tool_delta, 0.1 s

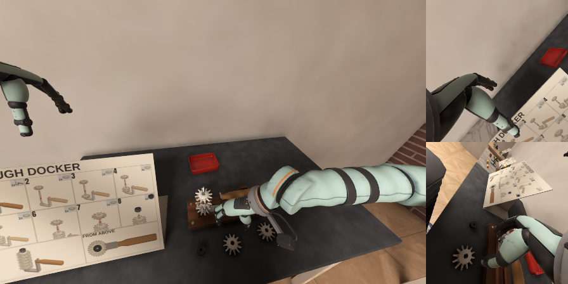R 64 411 192, 0 100 0, -96 0 28, 54, tips 13 6 104, 20 72 105, 6 73 105. L -328 135 261, 0 100 0, 14 0 -99, 81, tips 13 10 103, 18 -89 104, 3 -90 105. Base. Camera 531, 2 58 82, 100 -3 0

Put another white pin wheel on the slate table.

R489520470500500517501t500500500i500501500m500501500 L500500500 B500500500
